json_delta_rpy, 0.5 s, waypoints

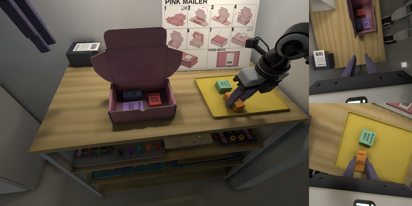R 468 -355 22, 20 3 -98, 13 -99 0, 33. L 573 228 234, -1 -18 -98, -100 2 0, 34. Head -8 48. Camera 148 -11 423, 66 -9 -74, -14 -99 0

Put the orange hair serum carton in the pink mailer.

{"right": {"position": {"x": 11.0, "y": 34.0, "z": 73.8}, "rotation": {"roll": 0.1, "pitch": -0.1, "yaw": -1.0}, "grip": 0.00}, "left": {"position": {"x": -0.1, "y": 0.0, "z": 0.1}}, "head": {"pan": 0.0, "tilt": -0.1}}
